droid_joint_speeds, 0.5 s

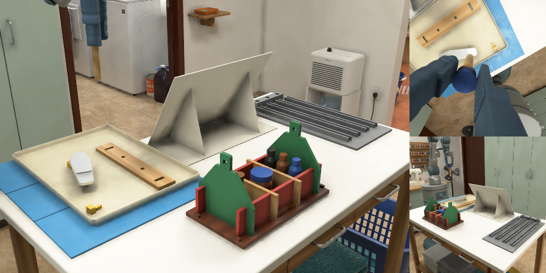R joints 10 14 91 0 76 -145, 529 -92 1274, -1 1 -100, -72 -70 0, 28. Torso joints 264. Base. Camera 49 -1080 1513, 57 71 -41, 78 -63 -1

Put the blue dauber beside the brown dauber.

[0.00, 0.00, 0.00, 0.00, 0.00, 0.00, 1.00, 0.000, 0.035, -0.314, 0.082]
